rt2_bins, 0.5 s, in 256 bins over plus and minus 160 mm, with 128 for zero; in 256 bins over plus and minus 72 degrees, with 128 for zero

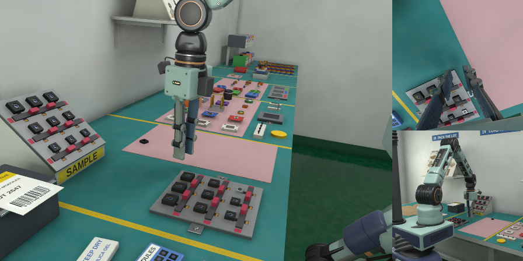R 538 118 58, 0 1 -100, -19 -98 -1, 28. Base. Camera 330 708 330, 28 -90 -34, -94 -32 8

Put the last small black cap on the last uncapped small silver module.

0 216 70 127 127 128 113 204 128 128 128
